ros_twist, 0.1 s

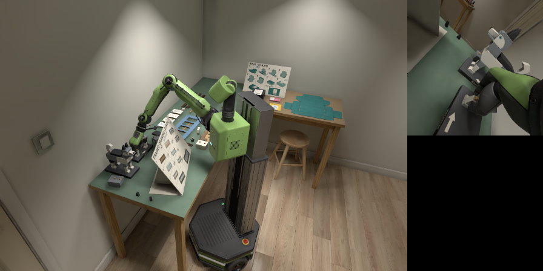R 514 -340 60, 12 -12 -98, 71 71 0, 6, tips 15 31 124, 16 60 126, 7 45 63, -11 43 56. Base. Camera 620 999 1072, -33 -76 -57, -92 39 2

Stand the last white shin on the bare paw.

twist: {linear: {x: 0.000, y: 0.000, z: 0.000}, angular: {x: 0.00, y: 0.00, z: 0.00}}
gripper: {position: 0.010}
thumb: {thumb_x: -0.001, thumb_y: -0.017, thumb_z: 0.000}
index: {index_x: -0.005, index_y: 0.016, index_z: 0.000}
middle: {middle_x: 0.000, middle_y: 0.000, middle_z: 0.000}
ring: {ring_x: 0.000, ring_y: 0.000, ring_z: 0.000}
cmd_vel: {linear: {x: 0.000, y: 0.000}, angular: {z: 0.00}}
